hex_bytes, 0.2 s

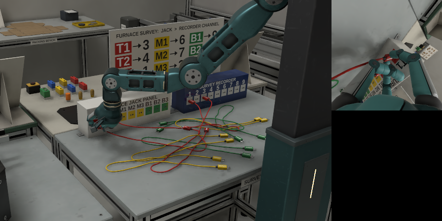R -225 673 1438, -40 72 57, -41 -69 59, 25, tips 0 29 106, 14 8 150, -15 9 151. Base. Camera 730, 1 39 92, 100 -3 0

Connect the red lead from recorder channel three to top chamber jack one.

7FE83E847800800800EDD800800800800800800800800800800800800
